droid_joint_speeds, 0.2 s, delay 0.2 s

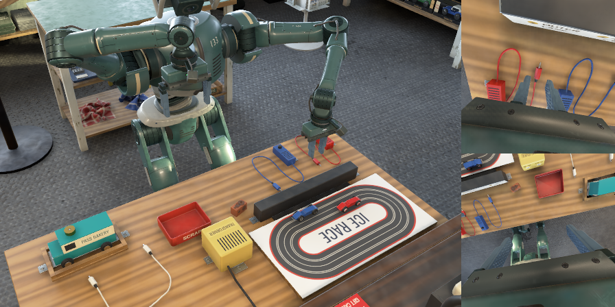R joints 140 41 -109 103 -51 97 -121, 380 -171 1162, 0 0 -100, 0 -100 0, 110. L joints 103 53 -118 105 -87 71 -134, 447 264 868, 0 0 -100, -6 -100 0, 31. Torso joints 360. Base. Camera 1328 -615 1842, -66 41 -63, 52 85 0

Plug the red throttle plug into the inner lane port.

[0.00, 0.00, 0.00, 0.00, 0.00, 0.00, 0.00, 0.00, -0.01, 0.00, 0.00, -0.01, -0.01, -0.01, -0.01, 0.72, 0.000, 0.000, 0.000, 0.00]
